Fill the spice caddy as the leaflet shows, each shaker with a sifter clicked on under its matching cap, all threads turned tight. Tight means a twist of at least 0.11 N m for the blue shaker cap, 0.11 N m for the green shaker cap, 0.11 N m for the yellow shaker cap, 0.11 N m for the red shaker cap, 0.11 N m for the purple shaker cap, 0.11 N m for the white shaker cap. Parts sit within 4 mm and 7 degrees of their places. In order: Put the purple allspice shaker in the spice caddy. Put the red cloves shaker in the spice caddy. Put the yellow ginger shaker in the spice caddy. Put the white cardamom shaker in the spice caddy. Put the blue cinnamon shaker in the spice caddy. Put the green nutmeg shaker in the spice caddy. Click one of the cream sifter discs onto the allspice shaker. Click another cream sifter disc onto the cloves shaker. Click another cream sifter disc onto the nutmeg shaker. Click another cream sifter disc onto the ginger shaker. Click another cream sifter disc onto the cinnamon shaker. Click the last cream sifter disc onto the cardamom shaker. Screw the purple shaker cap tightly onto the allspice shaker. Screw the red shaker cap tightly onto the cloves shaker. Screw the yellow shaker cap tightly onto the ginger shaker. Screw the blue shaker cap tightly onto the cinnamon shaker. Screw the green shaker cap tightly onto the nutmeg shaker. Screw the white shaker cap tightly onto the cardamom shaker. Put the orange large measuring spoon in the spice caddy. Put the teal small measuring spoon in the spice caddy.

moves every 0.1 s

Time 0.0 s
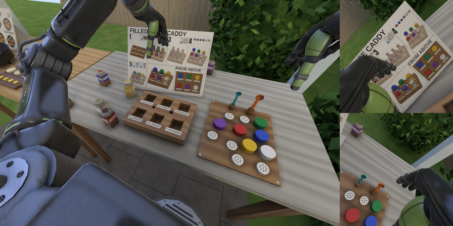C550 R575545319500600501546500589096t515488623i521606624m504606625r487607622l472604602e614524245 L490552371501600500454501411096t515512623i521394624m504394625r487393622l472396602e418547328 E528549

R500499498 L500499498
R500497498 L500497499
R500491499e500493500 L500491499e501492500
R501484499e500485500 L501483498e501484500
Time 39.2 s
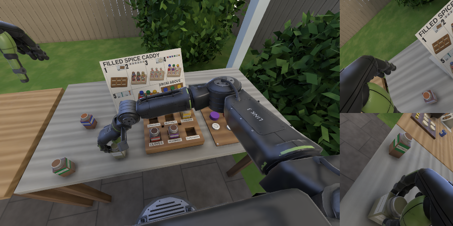C551 R443629307500600500401500485042t515516625i524571626m506573625r490541566l478539559e541567321 L404552333500600501519501402096t515512623i521394624m504394625r487393622l472396602e375546255 E489550

R512468502t503535490i499486496m500484495
R522461504r500500497
R532462508500499500500t502533490i498484496m499483494r500500497l501501498
R538466510l501501498e537480503
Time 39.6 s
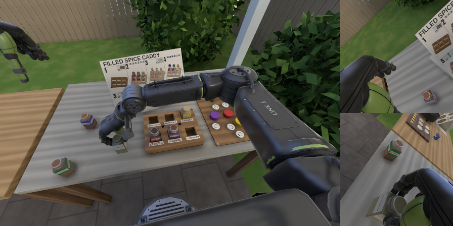C551 R451615309500600500401500485038t516519624i524572626m506572625r490540562l479540556e550560323 L404552333500600501519501402096t515512623i521394624m504394625r487393622l472396602e375546255 E489550

R543471512r500500497l500500498
R545475512r500500497l500500498
R547479513
R548483513499499499500r500501497l500501498
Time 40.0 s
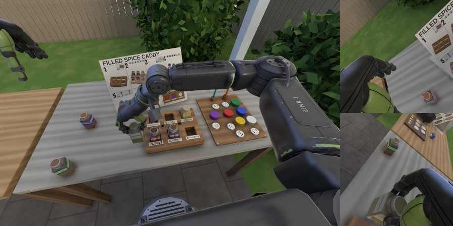C551 R470603315500600501401500484038t515519624i523572626m505572625r490540559l479540553e569553322 L404550333500600501519501402096t515512623i521394624m504394625r487393622l472396602e375546255 E489550

R548485513e543496489
R549487514500499500500e543496485 Le499497498
R550489514500499500500r499501499l500501499e541499483
R551494513e540503481 Le501505503
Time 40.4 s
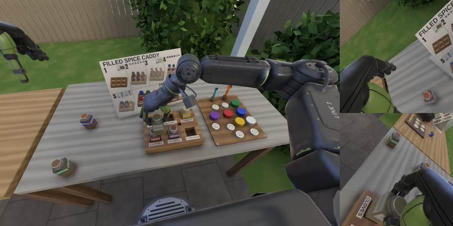C551 R490599321500600500401500483038t515519624i523572626m505572625r490541557l478541552e588553315 L404552333500600501519501402096t515512623i521394624m504394625r487393622l472396602e374546254 E489550

R550495514500499500500e537503480
R550500514m500483494r500502499e534504478
R549504514500499500500e531506477
R547511513e528507477
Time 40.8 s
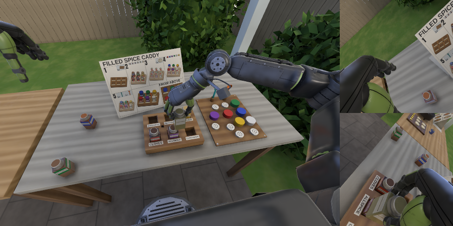C551 R511599328499600501402500482038t515519624i523572626m506572625r490543556l478542551e604555305 L404551333500600501519501402096t515512623i521394624m504394625r487393622l472396602e374547255 E489550

R539523511
R529531507499499499500
R516531504
R505526501
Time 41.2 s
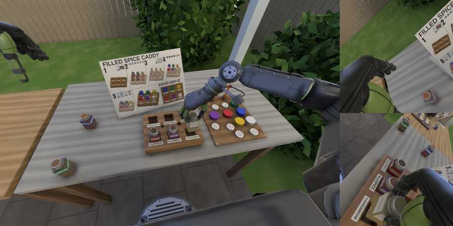C551 R524611332500600499402500481038t515519624i523572626m506572625r490543556l478542551e610560299 L404552333500600501519501402096t515512623i521394624m504394625r487393622l472396602e374547255 E489550

R500514499
R499503498501500500500
hold
hold
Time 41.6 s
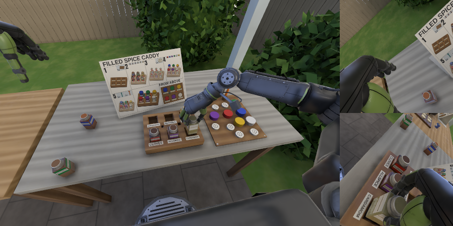C551 R524615332500600500402500481038t515519624i523572626m506572625r490543556l478542551e610562299 L404552333500600501519501402096t515512623i521394624m504394625r487393622l472396602e374547255 E489550

R501504497504502501500
R501509496508503503500
R501514496
R500516498
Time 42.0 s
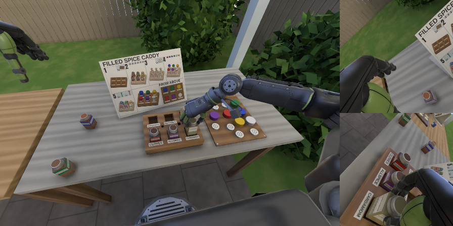C551 R524619331498600507401499483038t515519624i523572626m506572625r490543556l478542551e613563296 L404552333500600501519501402096t515512623i521394624m504394625r487393622l472396602e374547255 E489550

R500518499501500500500
R500517499
R500510499e499502501
Re499497502
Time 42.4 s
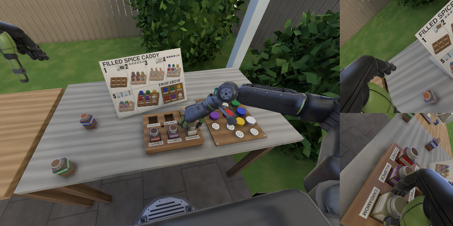C551 R524626331498600508401499483038t515519624i523572625m506572625r490543556l478542551e612565296 L404552333500600501519501402096t515512623i521394624m504394625r487393622l472396602e374547255 E489550

hold
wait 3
R500499499
hold
R499499499
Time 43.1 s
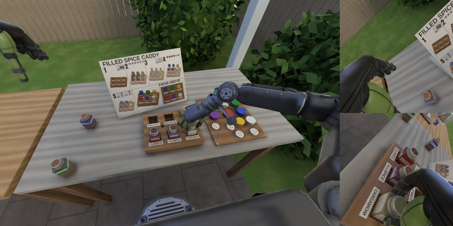C551 R524626331498600508401499483038t515519624i523572626m506572625r490543556l478542551e612564297 L404551333500600501519501402096t515512623i521394624m504394625r487393622l472396602e374547255 E489550

hold
hold
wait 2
Li501500500r500508501l500501501
Li502500500m501500500r500538496l502520507
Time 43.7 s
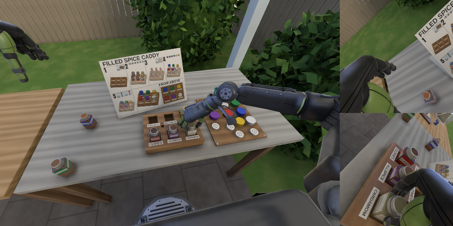C551 R524626331498600508401499483038t515519624i523572626m506572625r490543556l478542551e612564297 L404551333500600501519501402096t515512623i522394624m504394625r488398622l472397603e374547255 E489550

Lm502500500r502563471l505552499
Li502500500r502555450l507563472
Lr502528451l505543452
Lr501506472
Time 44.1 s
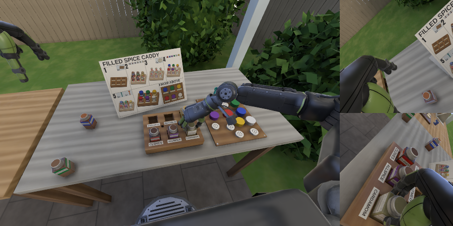C551 R524626331498600508401499483038t515519624i523572626m506572625r490543556l478542551e612564297 L404551333500600501519501402096t515512623i524395624m506394625r489460572l479463571e374547255 E489550

Ll500500481
Lr500499497
Rt501517497i499492498m500491497 L499506500t500489501i500515501m500512500r500499498l501500498
Rt499500500i500499500m500499500 L497518503500501500500t500488501
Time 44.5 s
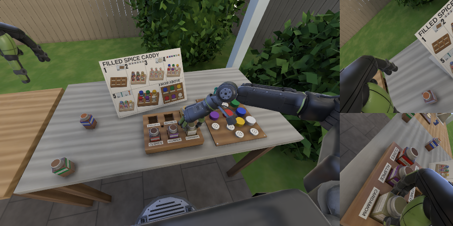C551 R524626331498600508401499483039t515518624i523572625m506572625r490543556l478542551e612564297 L403553333500600501519501402090t515507624i524403626m506400625r490459567l479461561e374547255 E489550

R500498499t500498500i500502500m500502500 L496531507t500487501i500513500m500512500
Rt500497500i500504500m500504500 L495542509500502500500t500489500i500503500m500511500
R501496499t500492500i500511500m500511500r500499502l500499501 L494548510500503500500t500494500i500504500m500505500
R501493499t500490500i500512500m500512500r500498505l500500503 L494550509500504500500t500495500m500505500e496516490
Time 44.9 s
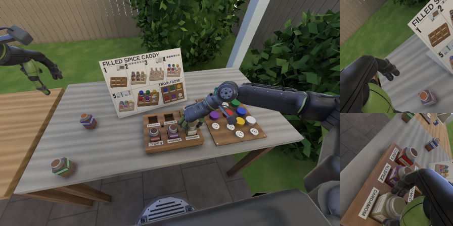C551 R524625331498600508401499483053t515512625i523579626m506579625r490543557l478541552e612564297 L401572338500600500515500401068t515495624i524412626m506411625r490459566l479461560e373554252 E489550

R500487499t500493500i500508500m500508500r500499504l500499504 L494551509500503500500t500495500i500504500r500500499l500500499
R500481499t500499500r500498506 L494551509501503500500t501482499i499509500m500508499r500500497l500500498
R507476501499501500500r500499505l501498504 L494551510501503500500t500494500i500503500m500503500r500500499l500500499
R519474504499502500500 L493550510500503500500t500504500i500498500m501500500r500500501
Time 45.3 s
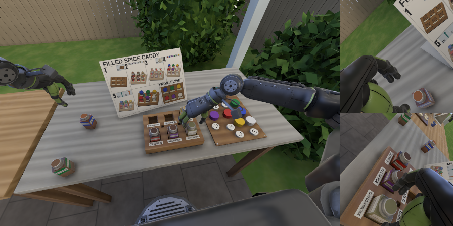C551 R526616332498600507401499484061t515509625i523584626m506585625r490541564l478540557e613562296 L398595342500600500510500401051t516484624i523418626m506417625r490460565l479461559e372562249 E489550

R530472507498503500500r500500502l501499503 L494549509500503500500l500500501
R538471508498504500500r500500502 L495549508500503501500m500498500
R542470509497505499500l500500502 L496544507500503501500
R543470509497505499500 L497534506e503509503
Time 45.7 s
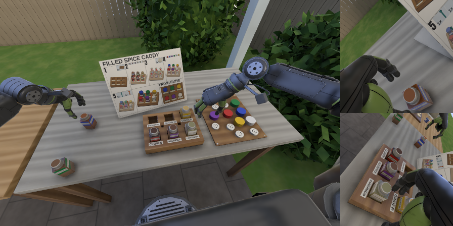C551 R542604336499600504400499491061t515509625i523584626m506585625r490541566l479539559e620558288 L396615346500600499506499400064t515493624i524414626m506414625r490460566l478461560e373569249 E489550

R543471510497505499500 L498521503501501500500
R543473509497505499500 L499508501
R538477508497504499500 L500501499
R530483506498503499500
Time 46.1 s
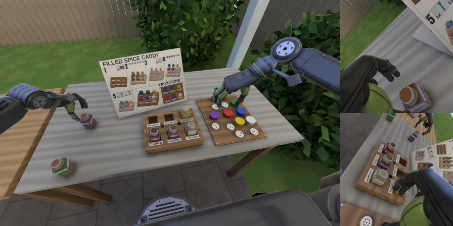C551 R559594340499600500400499497061t515509625i523584626m506585625r490541566l478539560e623555282 L396619347500600500505500400064t515493624i524414626m506414625r490460566l478461560e373570249 E489550

R519491504
R508496502
hold
R499499499500500500500
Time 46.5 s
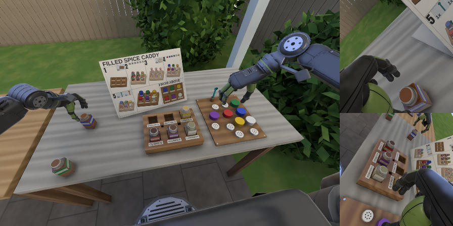C551 R563592341500600500400500498061t515509625i523584626m506585625r490541566l478539560e624555281 L396619347500600500505500400064t515493624i524414626m506414625r490460566l478461560e373570249 E489550

hold
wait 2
L500497498
hold
hold
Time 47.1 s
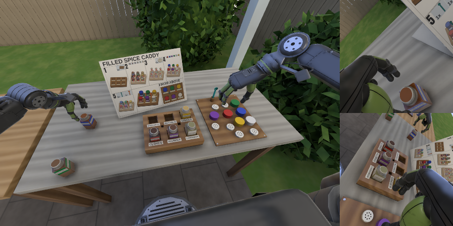C551 R563592340500600500400500498061t515509625i523584626m506585625r490541566l478539560e624555281 L396618347500600500505500400064t515493624i524414626m506414625r490460566l478461560e373570249 E489550

hold
L501507500t500494500i500504500m500505500
L503515500
L503520499i500504500m500505500
